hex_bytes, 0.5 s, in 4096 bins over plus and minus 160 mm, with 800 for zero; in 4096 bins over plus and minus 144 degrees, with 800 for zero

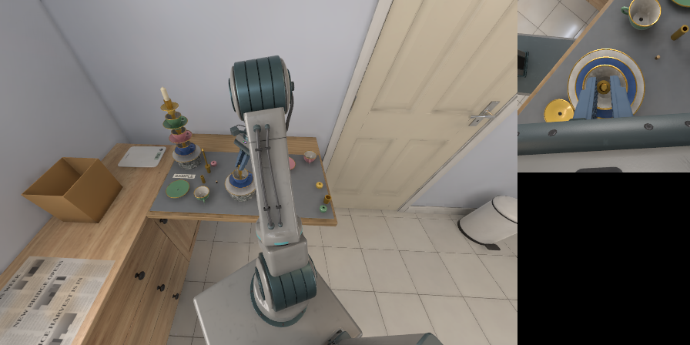R -76 549 537, -38 86 -33, -66 0 75, 15. Base. Head -31 48. Camera 1552, 0 74 67, 100 0 0

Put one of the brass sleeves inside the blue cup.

73F8039528017F8800EE2800800800800800
